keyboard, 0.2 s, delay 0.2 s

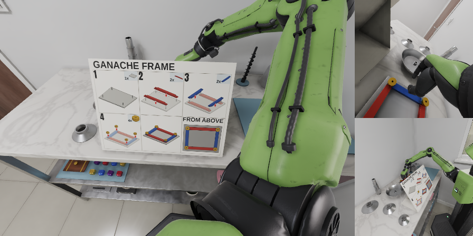R 20 357 554, -7 100 -1, -99 -7 14, 11, tips 16 28 122, 17 65 123, 6 44 73, -9 40 65. Base. Head -38 48. Camera 448, 0 74 67, 100 0 0

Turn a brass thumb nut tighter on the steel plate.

> a1 r1 s13 q7 l1 z15
